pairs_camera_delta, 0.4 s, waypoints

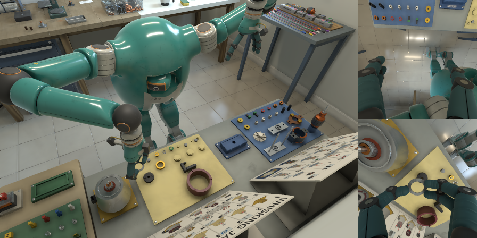R -132 160 691, -1 69 72, 20 -71 68, 26, tips 0 -24 129, 12 20 130, -12 19 130. L 268 -277 872, -1 69 73, -89 32 -32, 126, tips 0 75 145, 12 -74 147, -12 -74 147. Base. Camera 709, 1 -69 -72

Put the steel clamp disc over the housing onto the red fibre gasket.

R: position x=-70 y=+19 z=-56 rotation rx=-0.1 ry=-0.2 rz=+0.2 grip=-15 thumb thumb_x=+0 thumb_y=+3 thumb_z=-1 index index_x=+0 index_y=-3 index_z=-1 middle middle_x=+0 middle_y=-2 middle_z=-1
